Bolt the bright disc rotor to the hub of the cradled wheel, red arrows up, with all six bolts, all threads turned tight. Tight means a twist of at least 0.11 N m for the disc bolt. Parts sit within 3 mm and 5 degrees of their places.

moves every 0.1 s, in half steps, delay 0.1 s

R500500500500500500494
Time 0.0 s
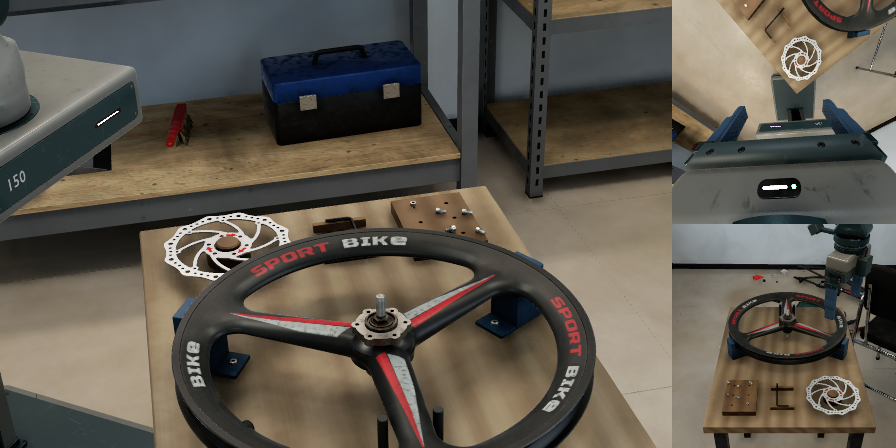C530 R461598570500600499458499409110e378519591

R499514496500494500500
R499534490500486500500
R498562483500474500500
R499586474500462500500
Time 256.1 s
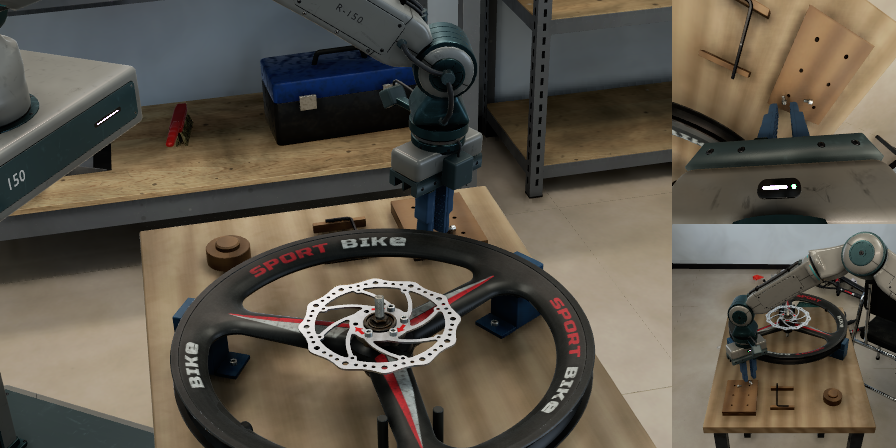C530 R524683549495600505576500565016e451580543

R500512500500502500500
R500504500500502500500
hold
R500502500500500500483
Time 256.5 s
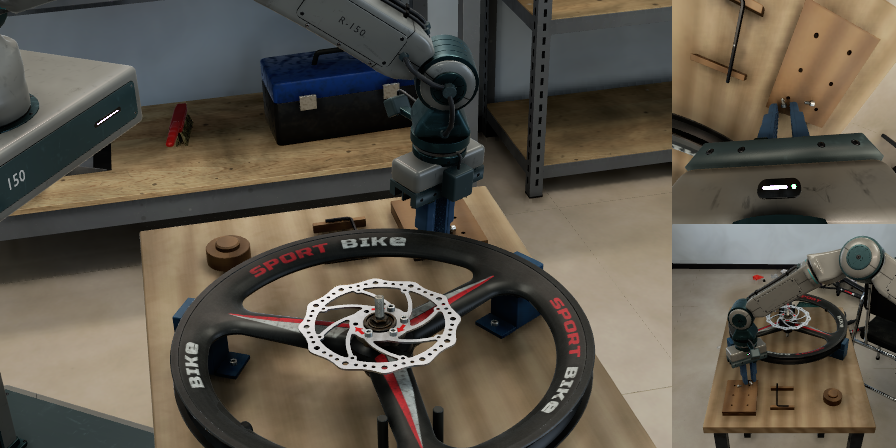C530 R525685549495600506578500563016e452582543

hold
hold
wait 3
R500498500
R500492500
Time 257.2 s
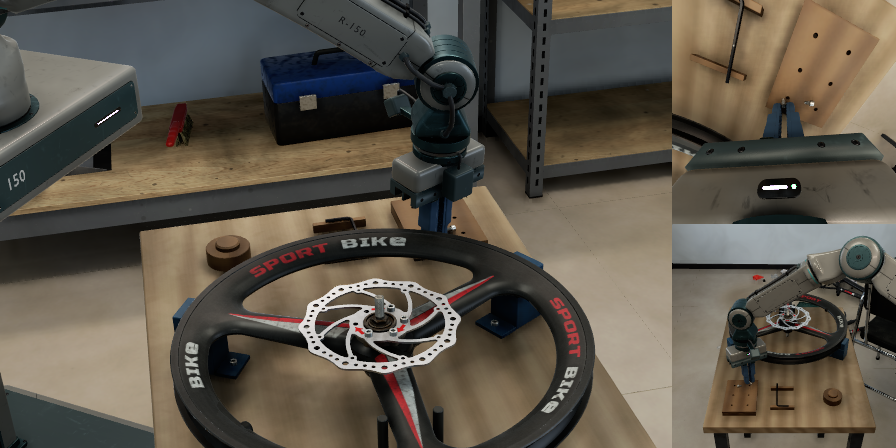C530 R525685549495600506578500563007e452582543

R499470499
R497444494
R495418483497500497500
R490408468492502494500
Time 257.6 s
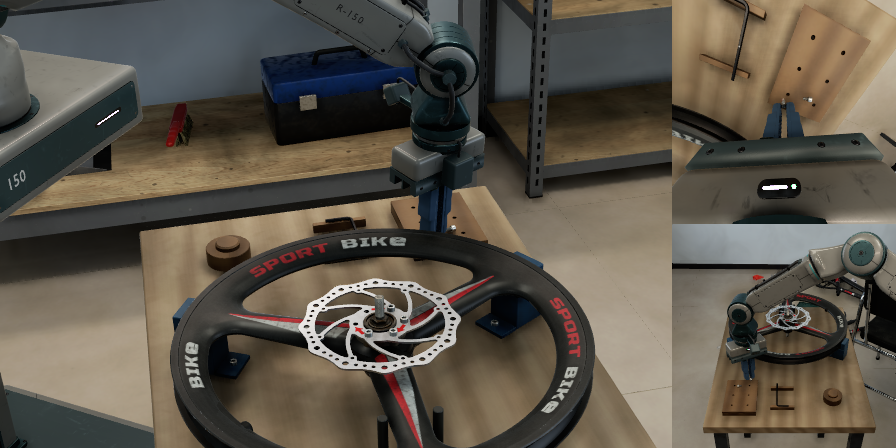C530 R524680548495600506578500563007e451578543

R483418448482504486500
R477438427470506479500
R469464402454510469500e446412524
R462480389445512463500e458416549
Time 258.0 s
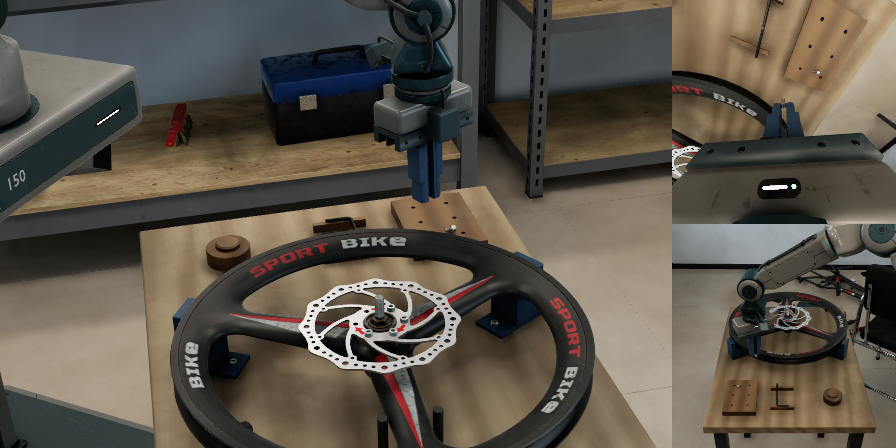C530 R521663538505600494580500560007e441563544

R463488396448510466500e481436568
R469490412453510472500e505458581
R473492419456510475500e525478591
R476492428460508477500e536496591
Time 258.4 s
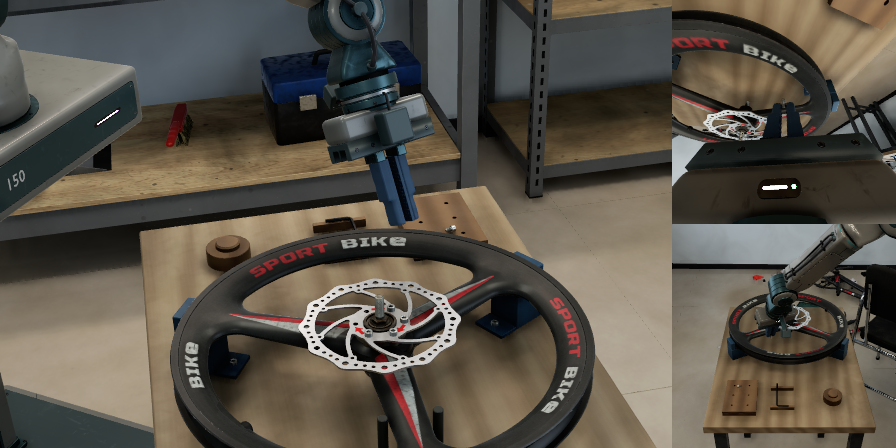C530 R514660517526587458584501554007e436549556

R478492436466506480500
R479494441467506484500
R479494441467506484500
R476492425460508479500
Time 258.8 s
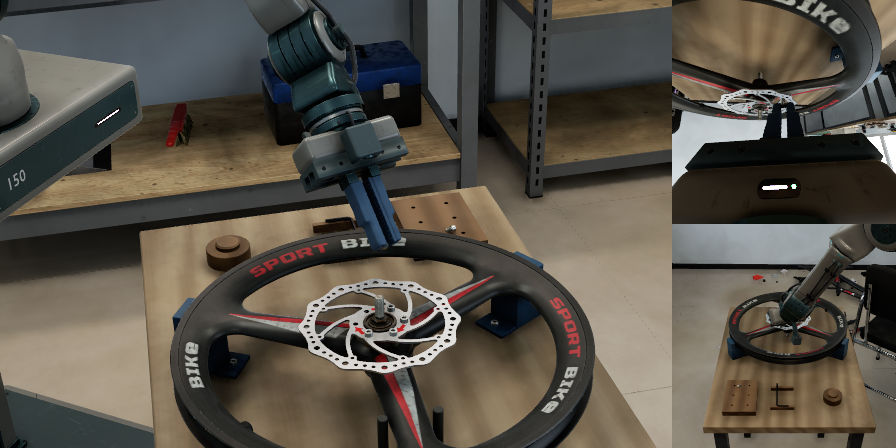C530 R509658503535569437587501549007e443550569

R470492406449510473500
R472494409450510475500
R477498429460506479500
R484506455472504487500
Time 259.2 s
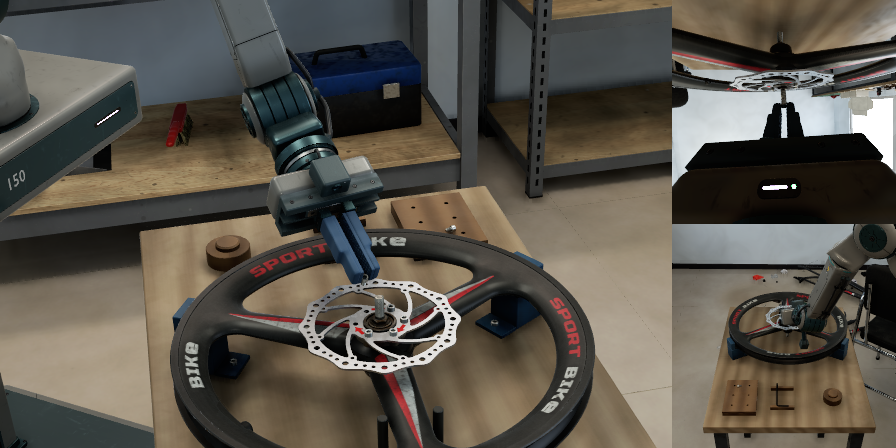C530 R503657485539539417590501543007e447558561

R490520477483502493500
R496520490
hold
hold
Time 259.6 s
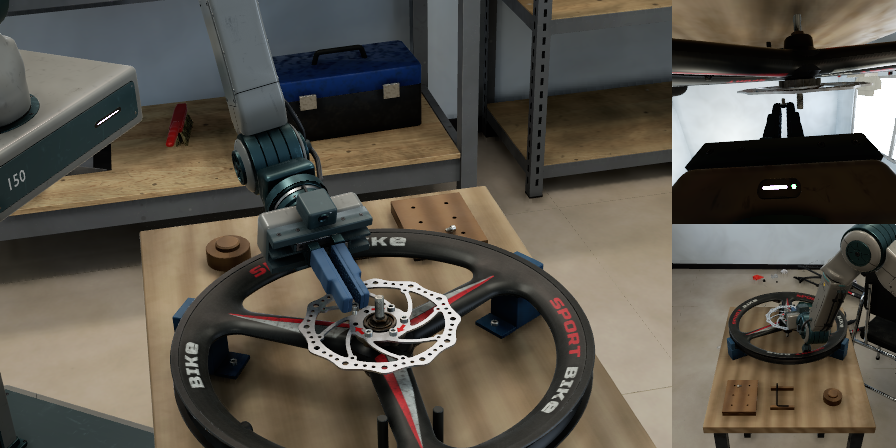C530 R501660479540525412591501541007e452566558

hold
hold
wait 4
R501502501500502497500
R503504503502502496500
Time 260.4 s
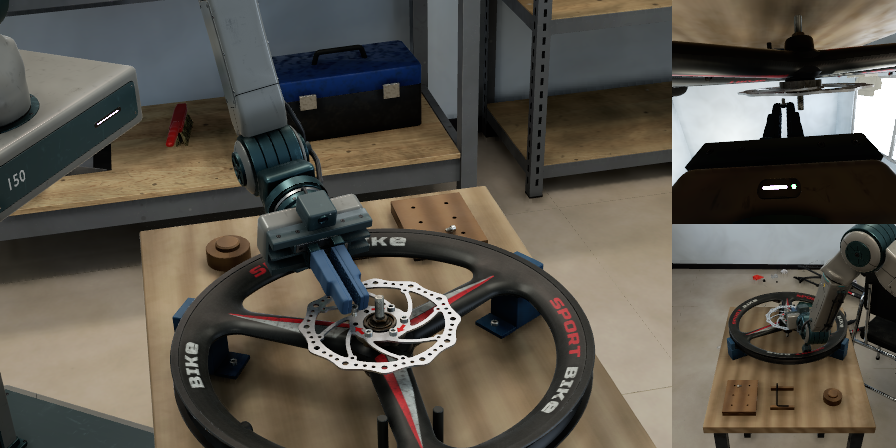C530 R501660479540525412591501541007e452566558

R503506503
R500506503
R499506501
R500506500
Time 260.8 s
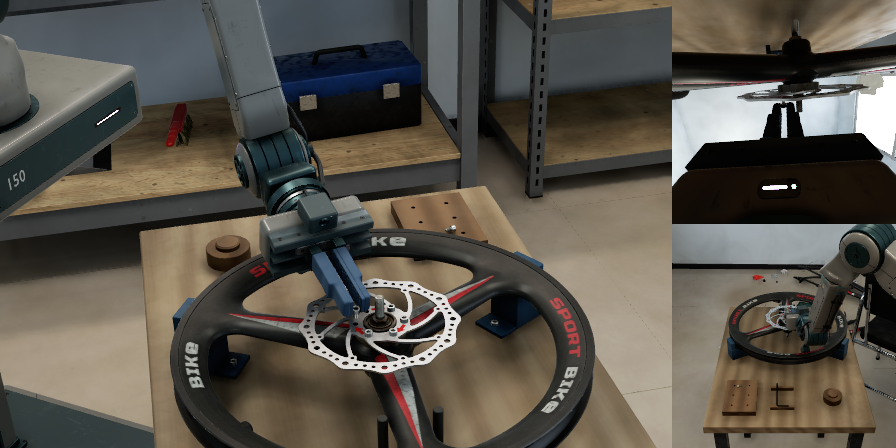C530 R501661479539525412591499540007e452567558

R500506500
R500506500
hold
hold
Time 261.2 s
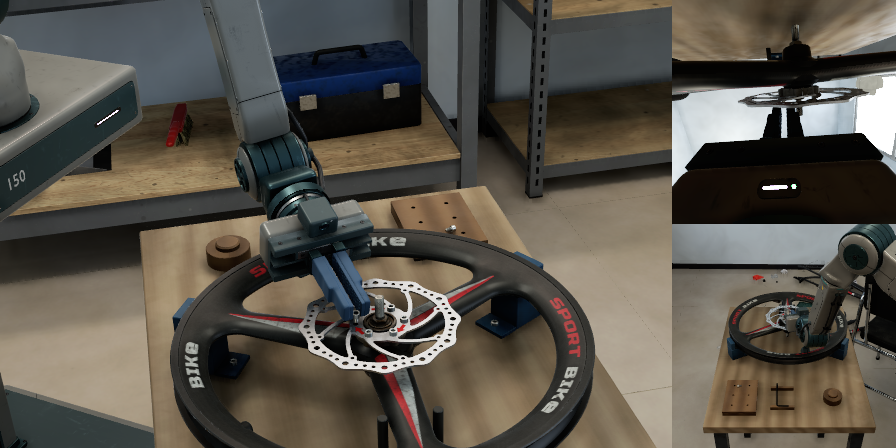C530 R501662479539525412591499540007e452568557

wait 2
R500502500
hold
R500504500501498501500
R500504500
R500504500500500500500
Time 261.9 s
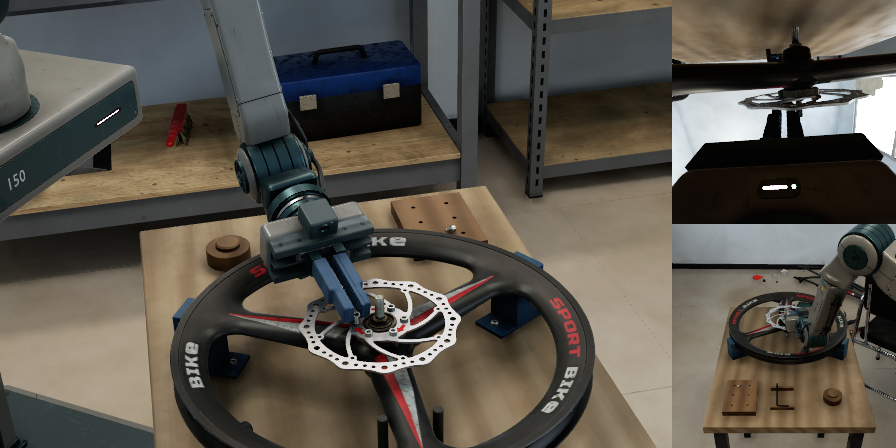C530 R501663479540526412591499541007e453569557

R500504500
hold
R500502500
hold
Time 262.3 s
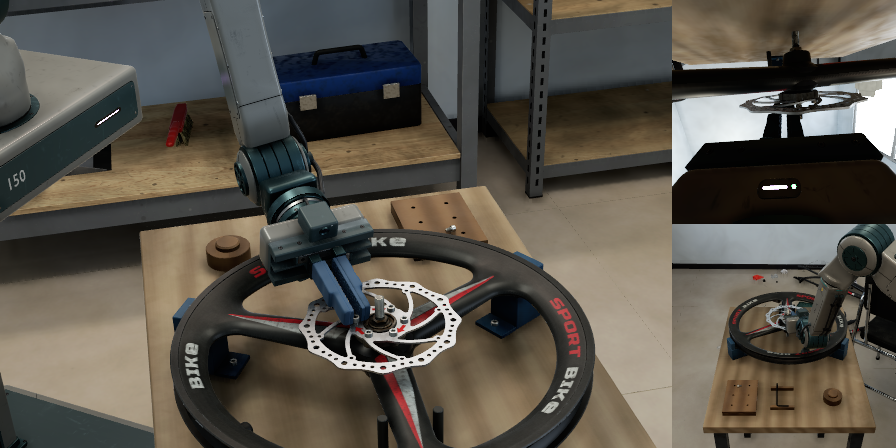C530 R501664479540526412591499541007e453569557

hold
hold
R500504500
hold
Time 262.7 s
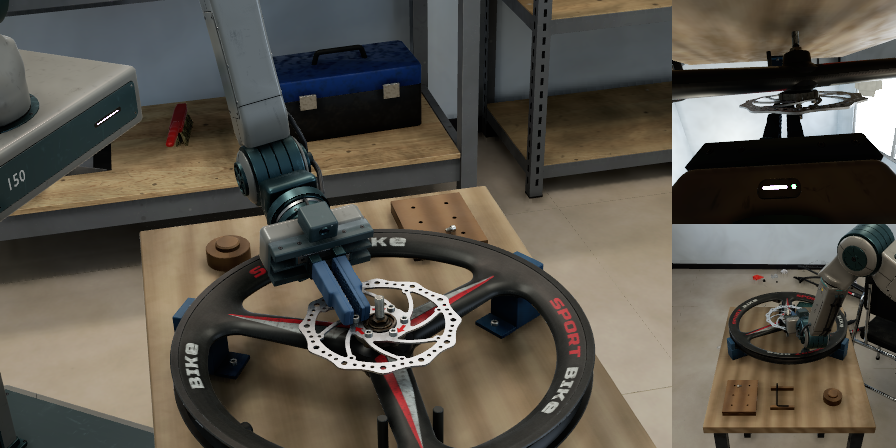C530 R501664479540526412591499541007e453569557

hold
R500500500
hold
hold
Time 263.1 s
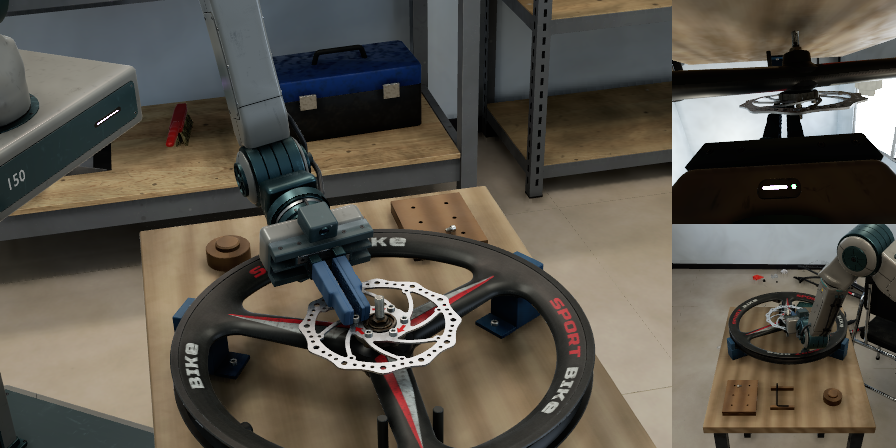C530 R501664479540525412591499541007e453569557

hold
R500500500500500500510
R499502499500500500505
hold
R501504499
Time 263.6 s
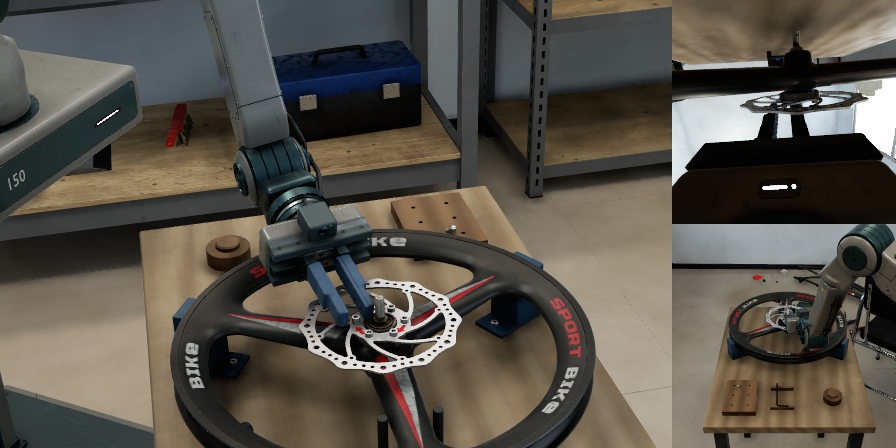C530 R501664479540525412591499541015e453569557

R499498499501500501500
R497488500505500503500
R495480497515506505500
R495482497528518510500
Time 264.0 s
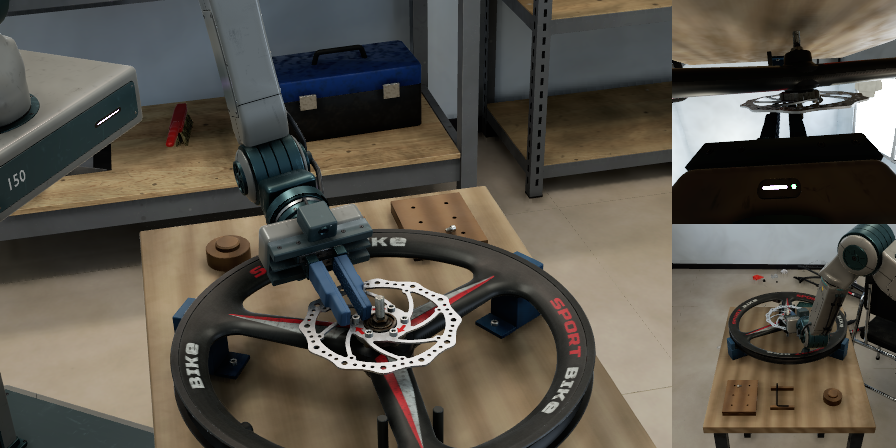C530 R501663479540527412591499541012e452568557

R494490500536528513500
R499496501542534511500e480470505
R500500503543536509500e470480470
R499502501546538507500e460490434
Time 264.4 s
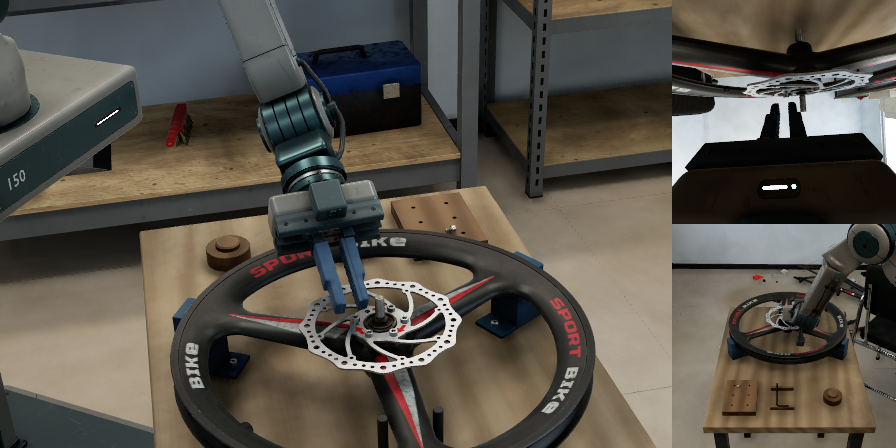C530 R500660479521550416597499524012e448560559

R496502501554546503500e455504414
R494502503561552499500
R494504505566556492500
R495504507567560485500
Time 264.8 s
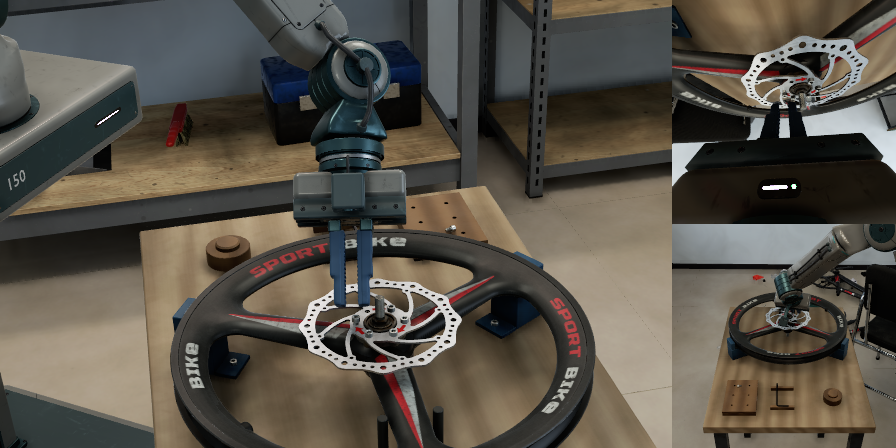C530 R500660479496578437600498491012e439561544

R497502505566564478500
R497504505563566471500
R498506504548564473500
R503506503531558478500
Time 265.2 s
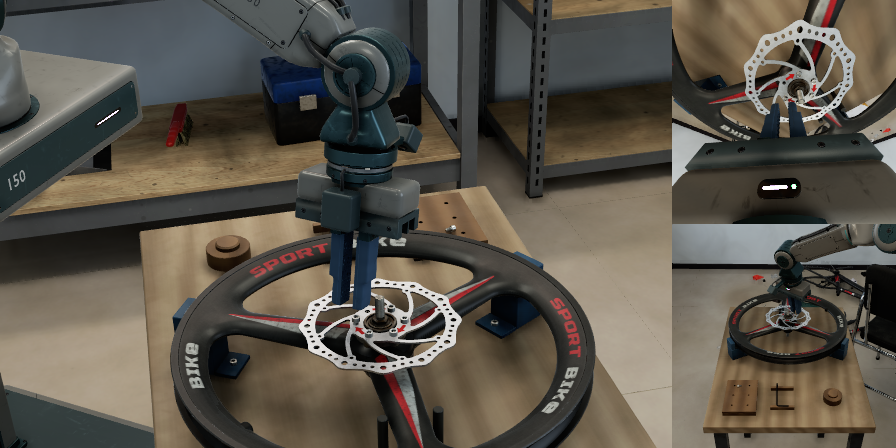C530 R499660480492598484585498448012e432570528

R507512505515544487500
R505518503505528493500
R503516500501514499500
hold
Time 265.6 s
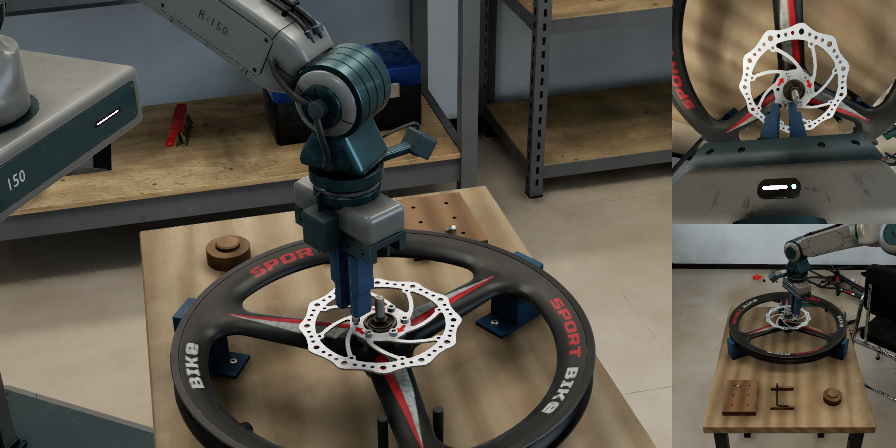C530 R500663480501600499564499423012e430573523

hold
hold
R500500500
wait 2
R499502499
R497504500
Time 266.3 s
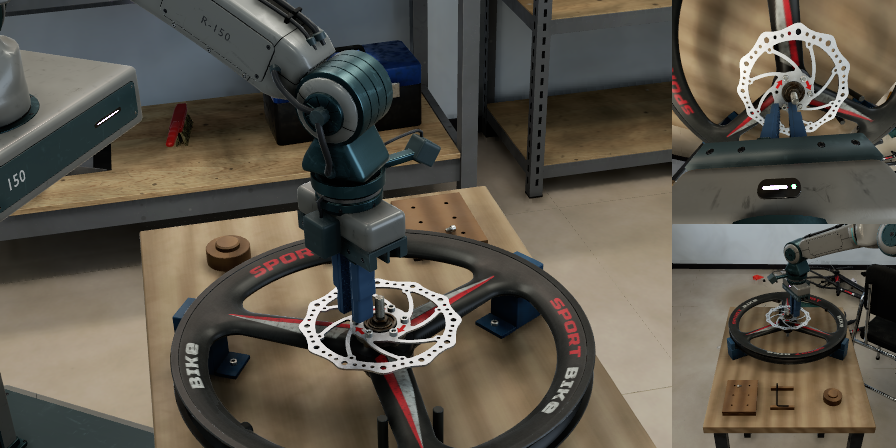C530 R501664480501600500562499422012e430574523

R497506500
R499508499
R500508500
R500506500
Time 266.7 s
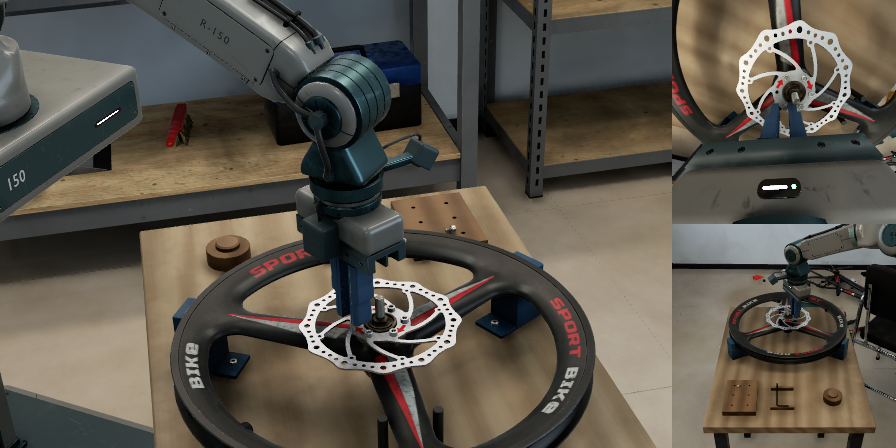C530 R500665480501600500562499422012e430574523

hold
R500500500500508500497
R500500500500546500500
R501500499500588500500
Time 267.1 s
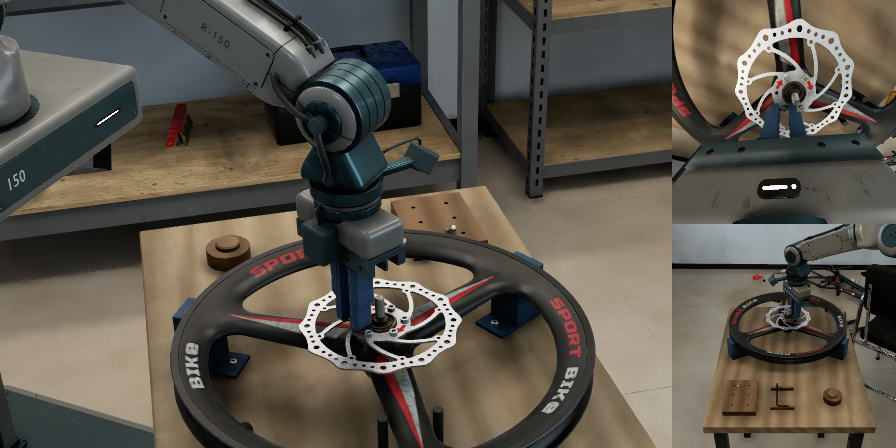C530 R500666480501600500560499420012e430574523

R500500500500610500500e512494513
R501500501500614500491
R500500500501614499500
R500498500501600499497
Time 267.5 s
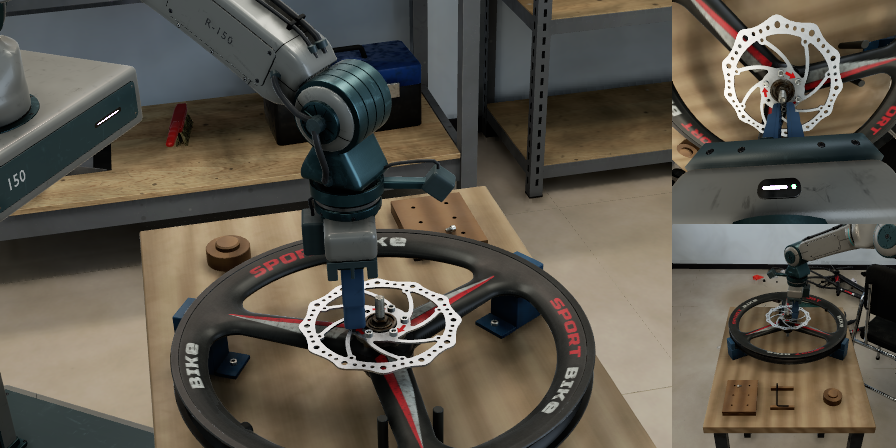C530 R500666480501600499493499400007e433573526

R500498500500522500500
R500498500500438500506
R500500500500396500500
R499502499500388500500
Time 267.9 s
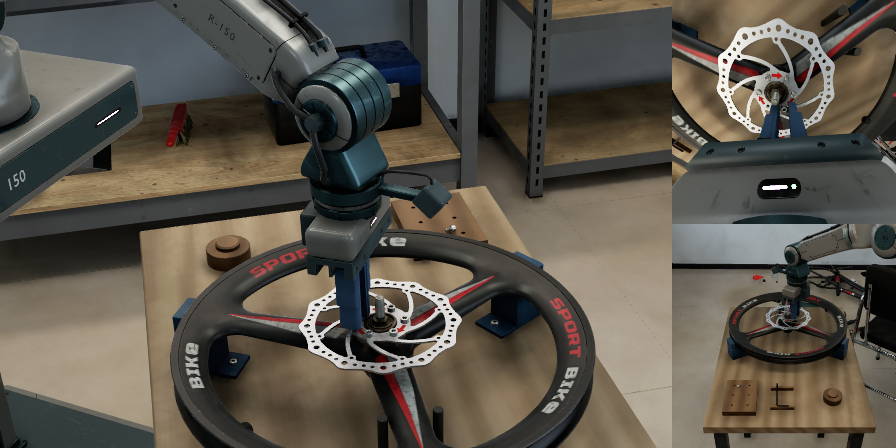C530 R500665480501600499474500403013e434572527

R500500500499386501500
R500498500497400500496
R500500500499478499500
R500500500501562499489
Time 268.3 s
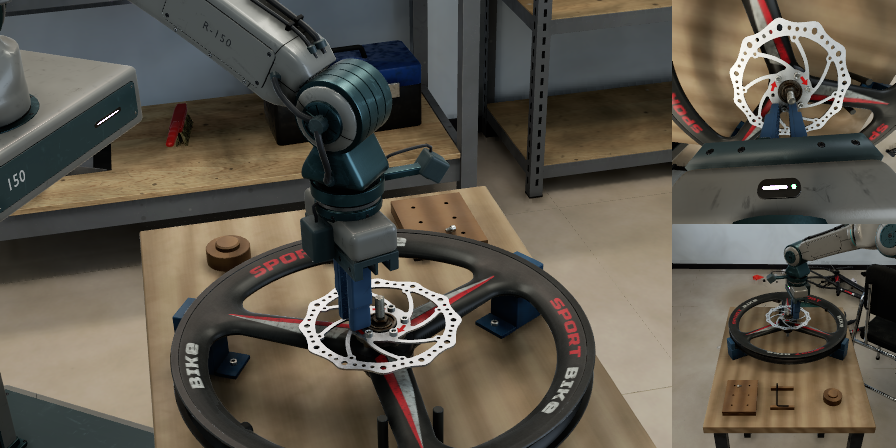C530 R500666480501600499550499413011e430574523

R499500501503606500500
R500500500501614501500
R500500500501614501500
R500500500500598500509
